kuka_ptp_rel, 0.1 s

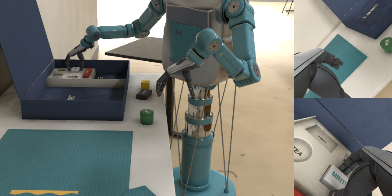R joints -17 49 25 98 32 -60 35, 367 -605 56, 0 0 -100, 76 -64 0, 50, tips 15 14 124, 22 79 125, 4 80 126. L joints 35 34 3 99 60 -99 -32, 500 330 203, 0 0 -100, -71 71 0, 96, tips 15 12 123, 21 -106 124, 4 -106 125. Torso joints 344. Base. Camera 1482 1322 690, -61 -72 -34, -77 64 2

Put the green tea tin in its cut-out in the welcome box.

R: PTP_REL {A1 -0.55, A2 0.62, A3 1.23, A4 1.29, A5 0.78, A6 -1.41, A7 0.10}
R: GRIP(52.8)
R: SET_thumb({thumb_x -0.1, thumb_y -1.9, thumb_z 0.0})
R: SET_index({index_x 0.1, index_y 3.3, index_z 0.0})
R: SET_middle({middle_x 0.0, middle_y 1.9, middle_z 0.1})
